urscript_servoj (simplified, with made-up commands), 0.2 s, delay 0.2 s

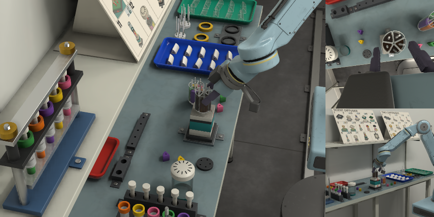R joints -38 19 11 111 -65 43 78, 471 322 148, 58 0 -81, 0 -100 0, 58. Torso joints 399. Camera 310 1399 1001, 19 -75 -63, -97 -25 0
servoj([-0.6695, 0.3303, 0.1895, 1.9428, -1.1388, 0.7495, 1.3572])
rq_move(49)
set_torso([0.399])

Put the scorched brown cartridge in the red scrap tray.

servoj([-0.6668, 0.3630, 0.1695, 1.9496, -1.1704, 0.7060, 1.4054])
